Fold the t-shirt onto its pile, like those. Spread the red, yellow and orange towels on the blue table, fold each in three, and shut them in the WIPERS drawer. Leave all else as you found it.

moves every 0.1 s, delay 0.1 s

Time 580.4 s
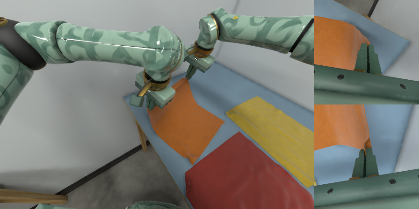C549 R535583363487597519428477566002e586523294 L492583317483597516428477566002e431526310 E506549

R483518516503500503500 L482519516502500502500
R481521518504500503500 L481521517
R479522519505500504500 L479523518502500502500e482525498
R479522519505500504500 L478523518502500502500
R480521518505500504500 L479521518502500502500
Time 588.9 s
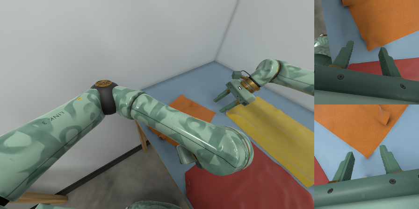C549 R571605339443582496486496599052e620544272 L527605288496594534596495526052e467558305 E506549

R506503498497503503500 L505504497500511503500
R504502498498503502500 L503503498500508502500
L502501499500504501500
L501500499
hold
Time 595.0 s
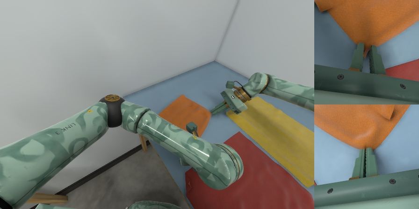C549 R569616337439579495491499600002e619550273 L530617292496589545600500508004e469567301 E506549

hold
L500501499
hold
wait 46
R500498499499500500500 L500497500499500499500
R499494499498500499500 L500492500498500498500
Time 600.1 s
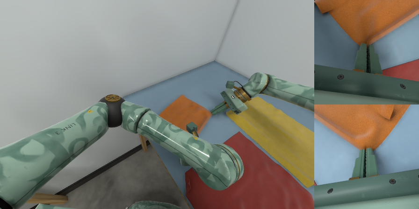C549 R568616337439579495490500600002e619550273 L530617292497589546600500507004e469567301 E506549

R497489500498500498500 L499487501497500497500
R496486501498500497500 L497483502497500496500
R494484502498500495500 L495482504496500496495
R492483504499500493500 L494481506496500495500e483498506
R489483507499500492500 L491482509495500494500
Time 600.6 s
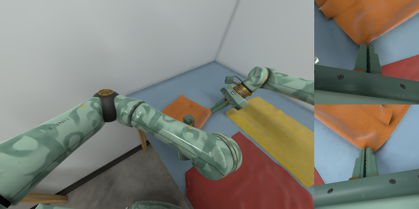C549 R567610338443582492491504599002e618547275 L529610293502591541600495507003e465564304 E506549

R487482509499500492500 L487484511495500494500
R485484511499500492500 L486486512495499494500
R485486511500500491500 L486487512495499494500
R485488512500501490500 L485489512494500493500
R485489512499501490500 L484490513493500492500
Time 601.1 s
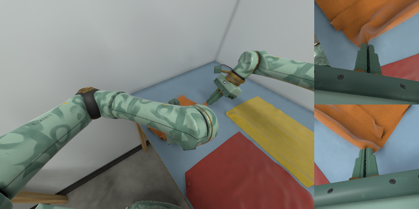C549 R560602343456589490491507599002e611539282 L523602299512594532598484509002e451565307 E506549

R486491512498501490500 L485492513494500492500e471516495
R487493512499501491500 L487494511495500493500e475516494
R490496509499501493500 L489497509496500495500
R493496506500501495500 L492498506497500496500
R496498503 L496498503
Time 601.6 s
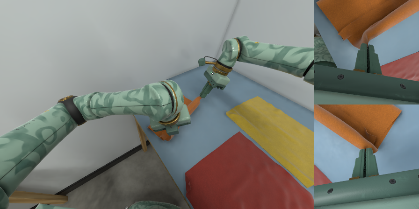C549 R553598349471595488495510599002e599534290 L515598305525594522595472511002e436572304 E506549

hold
R500500499
hold
hold
hold
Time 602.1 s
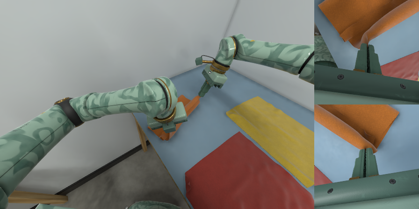C549 R551598349473596489496510599002e597533291 L514598306526594521595471511002e434573304 E506549

R500499500499503499500 L500500500498497499500
R500499500498506498500 L500500500497493499500
R499499500498510497500 L499499500496490499500
R499499500498513496500 L499498500495487498500
R499499500498516495500e497493501 L499498500494485498500
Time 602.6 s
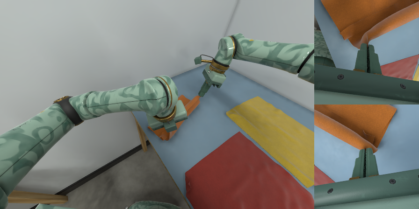C549 R551598350475596489507513599002e596533291 L514597306526595519593470523002e434572304 E506549

R498498500497517495500 L499499500493483498500
R499498500497517495500 L499499500493482498500
R499498500497518495500 L499499500494482497500
R499498500497518495500 L499499500494483497500e498498500
R499499500497518495500 L498499500493483498500
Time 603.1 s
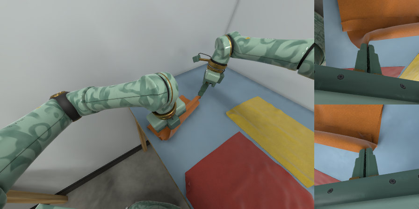C549 R551597350481598490539517590002e594530292 L514597306525596516578471555002e433568306 E506549

R499499501497518495500 L498499500493482498500
R499499501497518495500 L499499501493482497500
R499499500497518496500 L499499501494483497500
R499499500497518497500 L499499500494483497500
R499499500497518498500 L499499500494482497500e498499500
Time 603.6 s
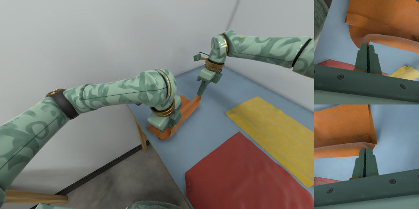C549 R550597350485598490569517571002e592529293 L513597307525596512554476580002e432566306 E506549

R499499500497518498500 L499499500494482498500
R499499500498518498500 L499499500494482497500
R499499501498518497500 L499499500494482497500
R499499501497518497500 L499499500494483497500
R499499500497518498500 L499499500494483497500
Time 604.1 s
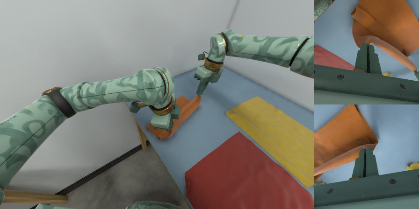C549 R550597351486598489589517542002e590529293 L513597307526596510522483596002e430565307 E506549

R499500500498518498500 L499500500495482497500e497501499
R499500500498518497500 L499499500495482497500
R499499500498518497500 L498499500494482497500
R499499501498518497500 L498500501494483498500
R500499501497518497500 L499500501494483498500
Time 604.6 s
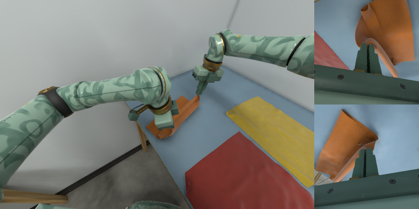C549 R549597351487598489599514509002e589529294 L512597307528595510488493599002e428564307 E506549

R500500501497519497500 L499499500493482498500
R499500501498519497500 L498499500493482498500
R499499501498518497500 L498500500493483498500
R499499501498518497500 L498500500493483498500e496502499
R499499501498518497500 L498500500493482498500
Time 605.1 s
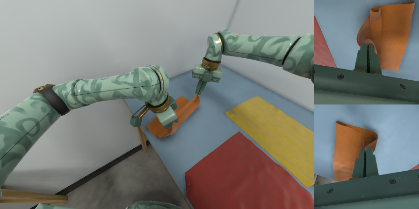C549 R548597352487598487596509474002e587529295 L511597308529595508457506590002e426562307 E506549

R500499501498518496500 L498500499493482498500
R500499502498518496500 L498500499494483498500
R499500502499517497500 L498500499494484498500
R499500501499515497500 L498500500494486498500
R500499501499512498500 L499500500496489499500
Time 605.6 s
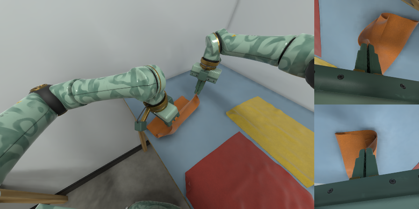C549 R547597352489598487583502444002e585530295 L511597309531595507431518570002e424562307 E506549

R501499501499508498500 L499500499497492499500
R501499501500504499500
L499499498499499500500
hold
R501499500
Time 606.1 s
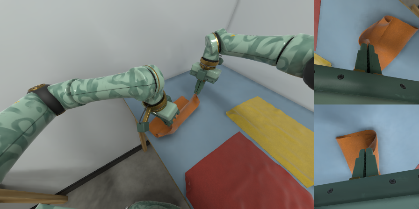C549 R547597352489598486576499435002e584530296 L511597309532594507425521562002e423562306 E506549

L499500499
hold
R499500502 L498501500499501499500
R497502503500499498500 L496503502497501498500
R495504504499499497500 L494506504496501496500
R493506506499499497500 L492508506495501495500
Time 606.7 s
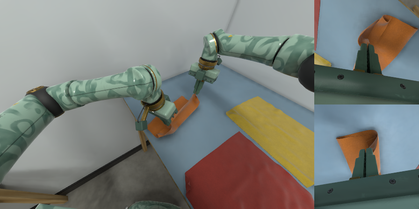C549 R546598353490598485576498436002e583530296 L510598310534594504426525562002e422563306 E506549

R491508507500500496500 L491509507495501494500
R491509508501500495500 L490510508495500494500
R491508508502499495500 L490510507495500494500
R491509508503499496500 L490510507495501494500
R492511507503500496500 L490512506496501495500
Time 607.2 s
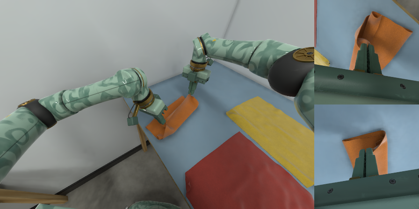C549 R542603357497599485577492436002e572534299 L505603314545589495429538559002e414570300 E506549

R493511506502500496500 L492513505496500495500e491515488
R494511505502500497500 L493513504496500496500e493515489
R495510504502500498500 L494512503497501496500
R497509503501499498500 L496509502498501497500
R498506502 L497507500498500498500
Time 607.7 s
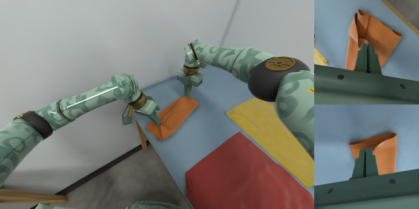C549 R538609360502599488576490436002e563539300 L502609317552585489433548557002e409577294 E506549

R499503501501500499500 L498504500
hold
hold
hold
hold
L500499499498498500500
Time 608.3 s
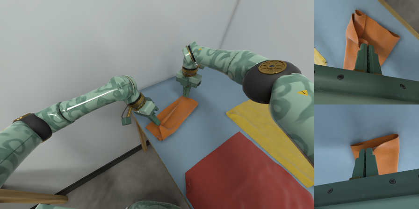C549 R538610360504599489576490436002e561541300 L501611317553584488433550556002e408579293 E506549

L500499499496495501500
L500499499494491501500
L500499499493488502500
L499499499492486502500
L499498499491484503500
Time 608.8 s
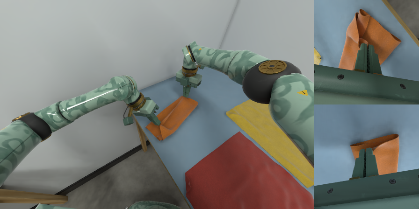C549 R538610360504599489576490436002e561541300 L501610317553584488426552543002e408578294 E506549

L499499499490484503500
L499499499490484502500
L499499499490484502500
L499499499491484503500
L499499499491484503500
